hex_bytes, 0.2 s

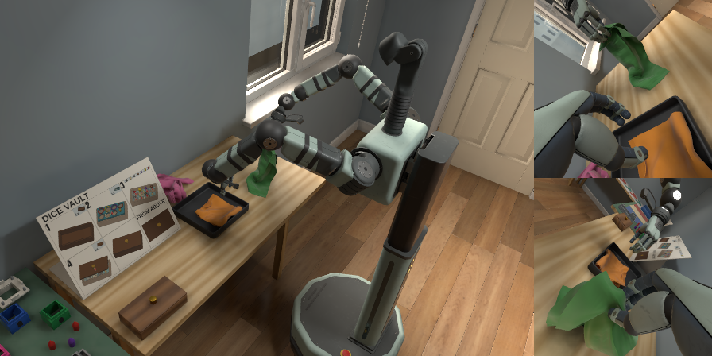R 86 1015 1495, -6 99 -10, -62 -11 -78, 0, tips 13 35 103, 18 48 105, 3 47 104, -10 44 102. L -75 1050 1254, 2 100 8, -26 8 -96, 41, tips 13 -13 104, 20 -66 105, 5 -66 105, -8 -34 55. Base. Camera 1194, 5 62 79, 100 -8 0

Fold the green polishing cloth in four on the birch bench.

7F577D86F7D1808801FFF8008008008008008008008008008008008008008008008008008007E8800800800800800800800800800800800800800800800
